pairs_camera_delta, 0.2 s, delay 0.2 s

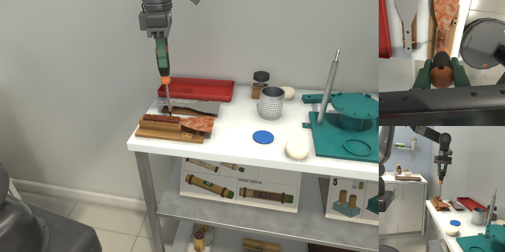R -64 -166 707, 5 81 58, -2 58 -81, 31. Base. Camera 492, -5 -82 -58

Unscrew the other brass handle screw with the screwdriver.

position x=+2 y=+1 z=+4 rotation rx=+1.8 ry=+34.3 rz=+24.3 grip=-31 | base forward=+0 left=+0 turn_left=+0.0
